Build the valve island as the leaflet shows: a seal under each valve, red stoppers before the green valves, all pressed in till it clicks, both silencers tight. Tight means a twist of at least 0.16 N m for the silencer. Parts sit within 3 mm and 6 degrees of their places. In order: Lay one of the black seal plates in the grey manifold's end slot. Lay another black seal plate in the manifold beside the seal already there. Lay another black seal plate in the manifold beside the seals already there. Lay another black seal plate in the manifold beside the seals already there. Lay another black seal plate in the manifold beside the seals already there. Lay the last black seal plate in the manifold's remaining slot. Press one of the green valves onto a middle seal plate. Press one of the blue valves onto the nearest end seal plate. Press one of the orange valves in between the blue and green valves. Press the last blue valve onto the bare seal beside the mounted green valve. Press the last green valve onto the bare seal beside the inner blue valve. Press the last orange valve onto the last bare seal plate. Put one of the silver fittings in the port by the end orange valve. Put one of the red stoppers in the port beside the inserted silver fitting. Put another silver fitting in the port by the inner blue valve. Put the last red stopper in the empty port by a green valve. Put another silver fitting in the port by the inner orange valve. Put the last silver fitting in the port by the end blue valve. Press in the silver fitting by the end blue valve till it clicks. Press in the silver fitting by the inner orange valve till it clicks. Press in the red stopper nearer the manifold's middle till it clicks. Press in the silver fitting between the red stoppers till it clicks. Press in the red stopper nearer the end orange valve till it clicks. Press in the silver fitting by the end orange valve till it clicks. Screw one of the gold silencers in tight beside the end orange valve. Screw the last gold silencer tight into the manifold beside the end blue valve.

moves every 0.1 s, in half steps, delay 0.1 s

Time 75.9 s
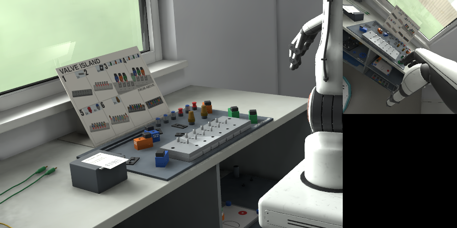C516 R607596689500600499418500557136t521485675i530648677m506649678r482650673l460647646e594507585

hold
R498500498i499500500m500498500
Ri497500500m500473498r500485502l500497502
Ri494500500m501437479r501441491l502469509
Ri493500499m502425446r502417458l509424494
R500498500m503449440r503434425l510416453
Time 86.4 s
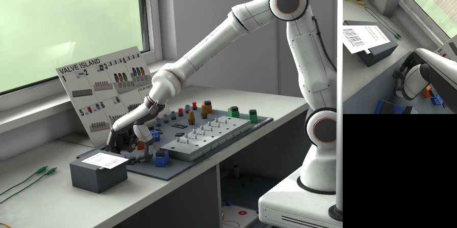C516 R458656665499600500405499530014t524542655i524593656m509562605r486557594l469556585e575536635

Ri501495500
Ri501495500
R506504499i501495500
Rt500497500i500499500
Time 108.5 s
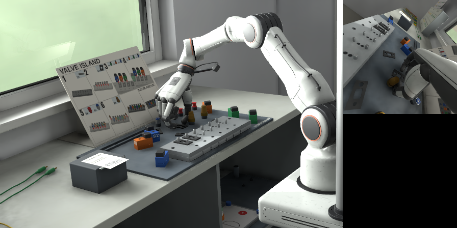C516 R495656743500600499433499426017t524539654i524594656m509562605r486557593l470555584e564564686

Rt500502500i500498500
Rt500504500i500496501
Rt500504500
Rt500503500i500496501
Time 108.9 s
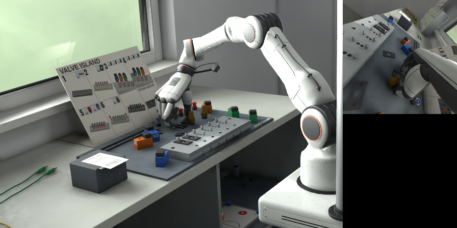C516 R495656743500600499433499426014t524542655i524592656m509562605r486557593l470555584e564564686

Rt500502500i501495500
Rt500502500i501495500
Rt500502500i501495500
Rt500503500i500495500
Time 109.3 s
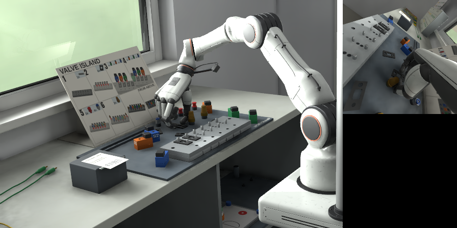C516 R495656743500600499433499426009t524545655i525588656m509562605r486557593l470555584e564564686

Rt500499500i500499500
Rt500501499i500497499m500500499r499500499l501501499
Rt501504498i501495498m500499495r500500496l501501496
Rt501505498i501495498r500500496
Rt501506498i501494498m500500495r500500496l501501496
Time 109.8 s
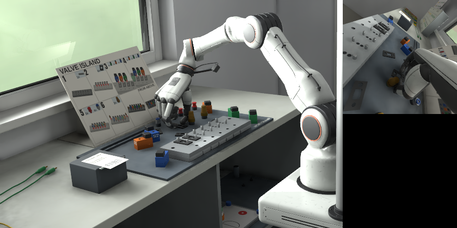C516 R495656743500600499433499426009t524544655i525588656m509561602r486557591l470556582e564564686

Rm500500495r500500496l501501496
Rr500501496
Rm500500496r500501496l500501497
Rm500500496r499501496l500501497
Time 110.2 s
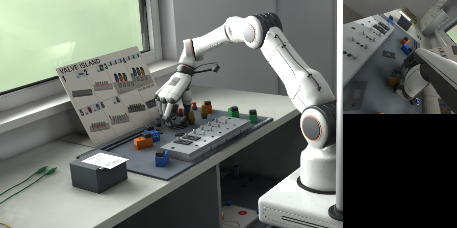C516 R495656743500600499433499426009t524545655i525588656m509561596r486558586l470557577e564564686

R504500499
R504484499m500501497r499501497l500501497
R504466499
R502442498500502500500m500502498r500502498l500501498
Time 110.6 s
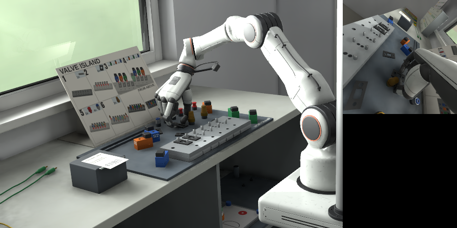C516 R495654743500600499433499426009t525544655i525588657m509562591r486558581l469559574e565564686

R503432495500506500500
R505436485500526500500
R511454472500548500500m500501499r499502499
R514476463500564500500
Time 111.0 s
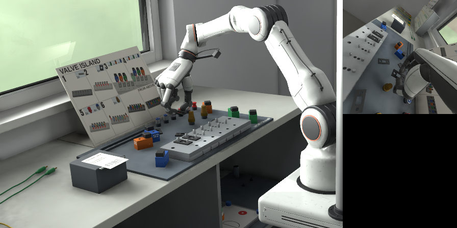C516 R496642741500600499423499436010t525544655i525588657m509564590r486560580l469559572e568557681

R515492459500572500500
R516498456500578500500
R516498454502578502500
R516498454504576501500
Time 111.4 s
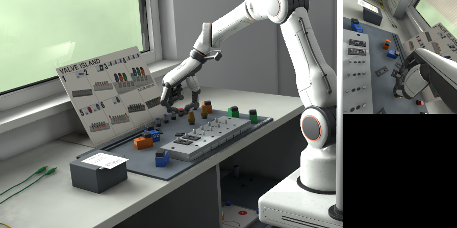C516 R499640733501600498401501486010t525544655i525588657m509564589r485561580l469560572e579542663

R517498458504570501500
R514498465502562502500
R511498470502554502500
R509500474502546500500
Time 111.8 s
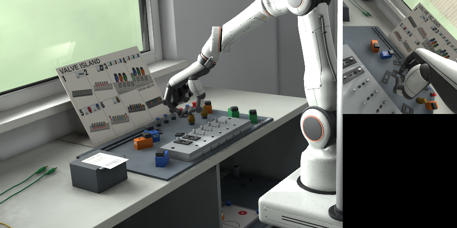C516 R502640725500600499406500535010t525544655i525588657m509564589r485561580l469560572e589535643

R509500474502540498500
R508498478502536500500
R507498481502534500500
R507500481502532498500
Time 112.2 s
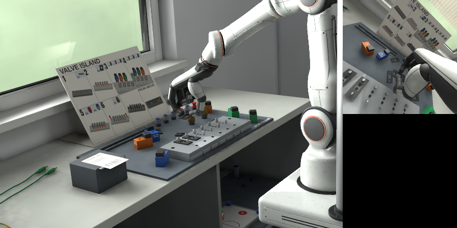C516 R504640720499600500421500562010t525544655i525587657m509564589r485561580l469560572e594533633

R505500481502532498500
R505498483500532500500
R507500481500532500500
R509500480502534498500
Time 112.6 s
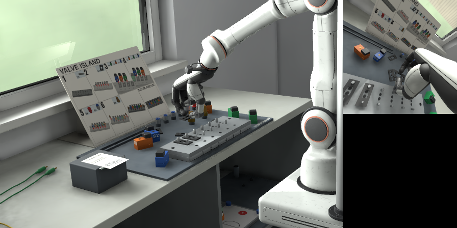C516 R505640716499600500439500579010t525544655i525587657m509564589r485561580l469560572e598533629

R508500478502540498500
R510500476500546498500
R511500472500554498500
R512500467500562498500
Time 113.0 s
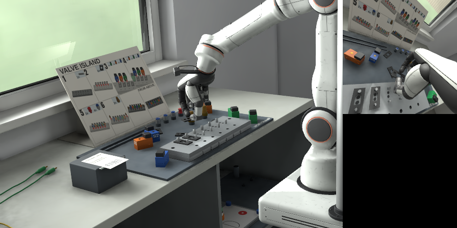C516 R507640711499600500467499594010t525544655i525587657m509564589r485561580l469560572e600533627

R514500463500572498500
R515500461499576496500
R515502461499572496500
R514504465497564496500
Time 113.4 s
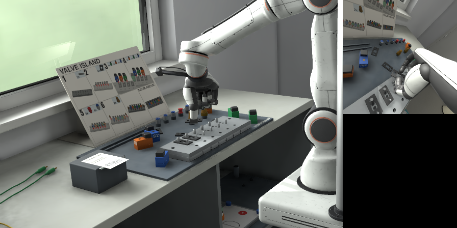C516 R510639704499600502520498598010t525544655i525587657m509564589r485561580l469560572e596533629

R513508471497556496500
R510512476495546497500
R507516481495534497500
R506516487497522496500
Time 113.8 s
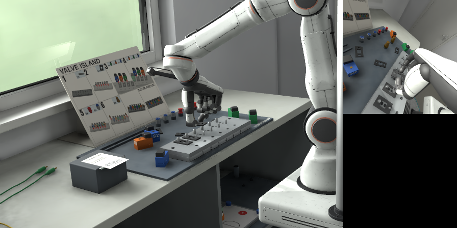C516 R512641698500600502556498583010t525544655i525587657m509564589r485561580l469560572e587534633

R505510493497510496500
hold
hold
hold
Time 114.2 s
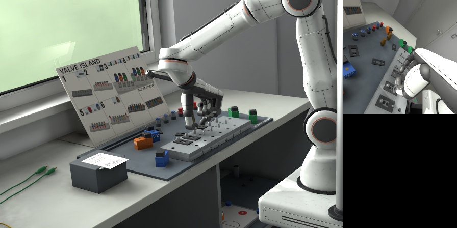C516 R513642697502600501562498578010t525544655i525587657m509564589r485561580l469560572e583535634

hold
R502500500
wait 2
R502502500503502506500
R504506499506504511500
R504506499506504509500
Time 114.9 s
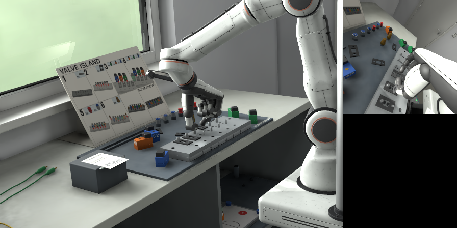C516 R513643697499600502563499578010t525544655i525587657m509564589r485561580l469560572e583534634

R502506500
R500508500
R502512500
R502514500t499506497
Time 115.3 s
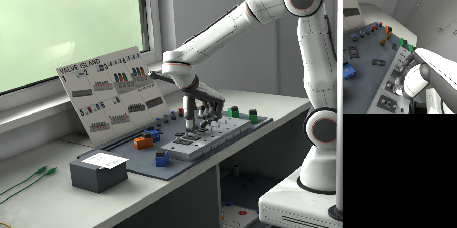C516 R513645697497600504564499577010t525544655i525587657m509564589r485561580l469560572e584534633

R502514500
R502512500
R502510500
hold
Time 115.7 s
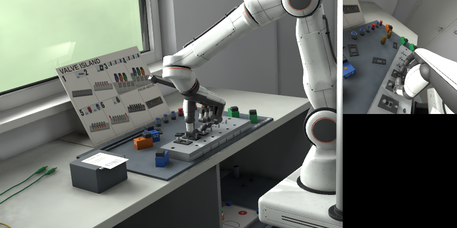C516 R513648697497600504564499577010t524545655i525588657m509564589r485561580l469560572e583535634

hold
hold
Rt500503499i501497498
Rt500501500i500499500
Rt500499500i500501500
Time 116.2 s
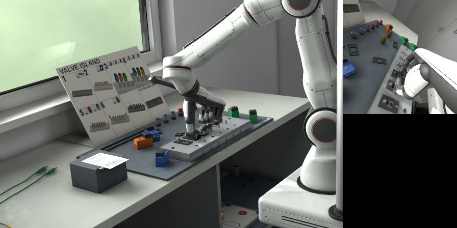C516 R513648697497600504564499577010t524545654i525588657m509564589r485561580l469560572e583535634

Rt500498500i500502500
Rt500497500i500503500
Rt500496500i500503500
Rt500494501i499504500m500498506r500497504l501497503
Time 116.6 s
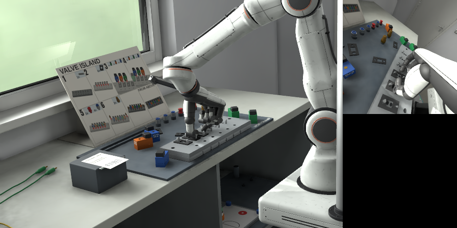C516 R513648697497600504564499577013t524543654i525590657m509564589r485561580l469560572e583535634

Rt500494501m500497510r501496505l500498504
Rm500498511r500498509l501498508
Rt500495501m500500508r500499507l501500505
R500494500m500501505r500500506l501500502
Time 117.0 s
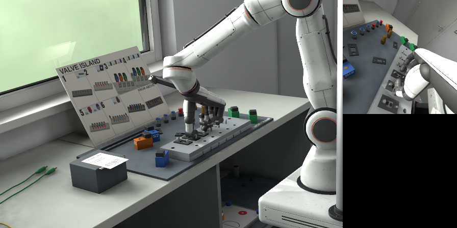C516 R513648697497600504564499577017t524539654i524594657m509561601r486558588l469557579e583535634

R500482500t499496502m500500503l500500502
R500470502t500499501r500500503
R499460506500496498500t500503500m499500501r500500503l500500502
R491460518500488498500l501500502
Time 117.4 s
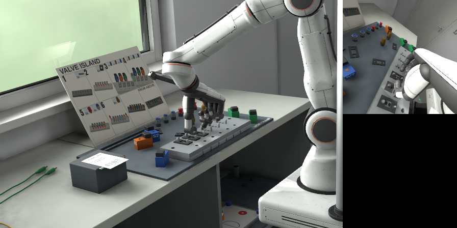C516 R513644697497600504563499577021t524536655i524594657m509561604r486557593l469557582e584534633

R482468536499480496500m500500501
R475480551499472496500l501499502
R466490561499466496500t500501500
R468496559499464496500
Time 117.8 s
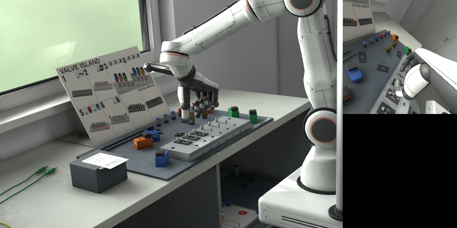C516 R508638705499600502549498587018t524539655i524594657m509561605r486557594l470556584e585534634

R471498554500468498500
R476498545500474500500
R482498536500478500500
R488498523502484500500
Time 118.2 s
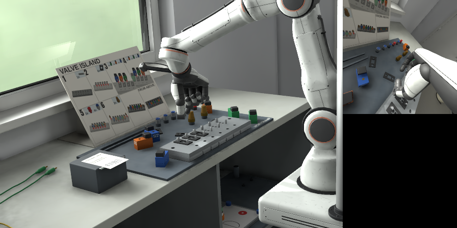C516 R502638716502600500528499596017t524539655i524594657m509561605r486557594l470556584e581535637

R496498509
hold
hold
R502500500
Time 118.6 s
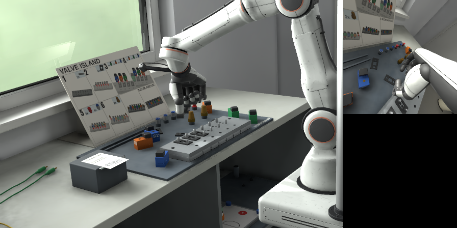C516 R501638718502600501523499597017t524539655i524594657m509561605r486557594l470556584e581535638

R500506500
R496516501500500502500
R494528501
R496538499
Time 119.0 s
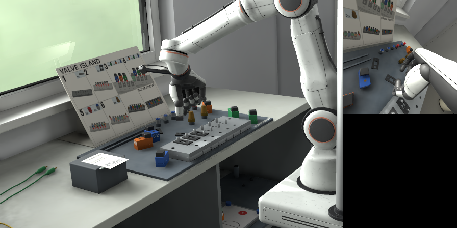C516 R500641719501600501523499597017t524539655i524594657m509561605r486557594l470556584e580536638

R498544498500500502500
R500548500
R502542500
R502536500
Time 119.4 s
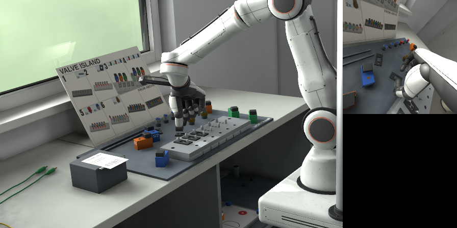C516 R499651718501600501523499597017t524539655i524594657m509561605r486557594l470556584e576537640

R502526500
R502520500
R502510500
R502504500
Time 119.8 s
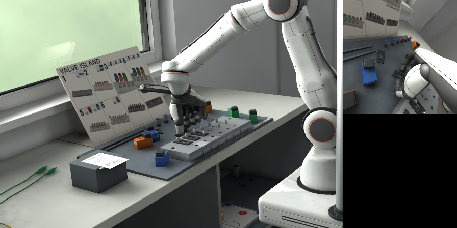C516 R499656719501600501524499597017t524539655i524594656m509561605r486557594l470556584e573538642

hold
hold
Rt500505500i500495501
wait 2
Rt500502500i501494500
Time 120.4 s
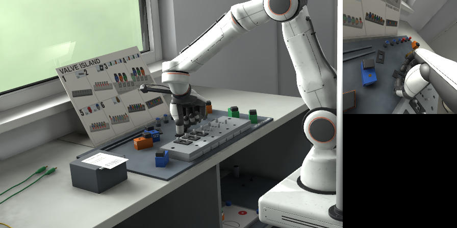C516 R499656719500600502524498597013t524543655i524592657m509561605r486557594l470556584e573538642

hold
Rt500502500i501494500
Rt500503500i500495500
Rt500499499i500499499
Rt500501498i500497498m500500498r500500498l500500499
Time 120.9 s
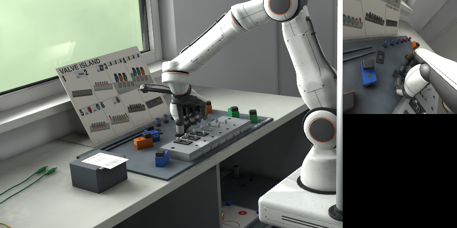C516 R499656719500600502524498597009t524545655i525588657m509561605r486557594l470556584e573538642

Rt501503498i501495498m500499495r500500496l500500496
Rr500500496l501501496
Rt501505498i501494498m500500495r500500496l501501496
Rm500500495r500500496l501501497
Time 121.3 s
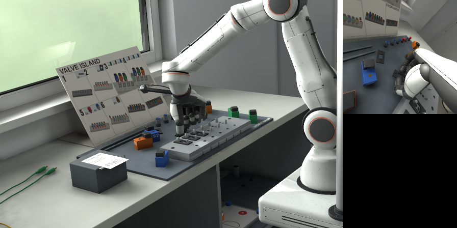C516 R499656719500600502524498597009t524544654i525588656m509561601r486557591l470556581e573538642

Rm500500496r500500496l501501497
Rm500500496r500501496l500501497
R502494498m500500496r500501496l500501497
R502478498m500500496r500501496l500501497
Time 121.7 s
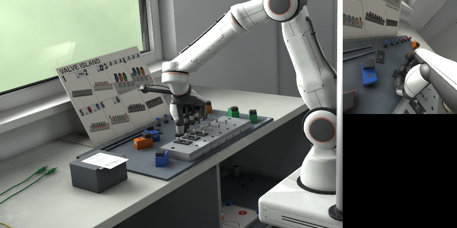C516 R499656719500600502524498597009t525544654i525588656m509561595r486557586l470558577e573538642

R502458498500498500500m500501497r499501496l500501497
R504442497500492500500
R507440495500476500500i501494498m500502498r499502498
R513448494500458500500
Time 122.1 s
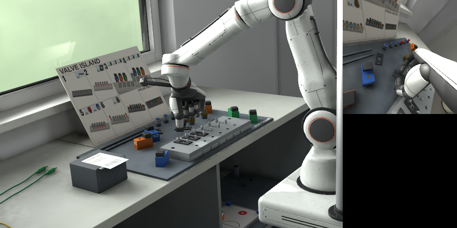C516 R499648718500600502521498598009t525544654i525588656m509562591r486558581l469559573e578536640

R517460491498442500500
R520478486498430500500m500501499r500502499
R520490486500430500500
R516496489500440502500
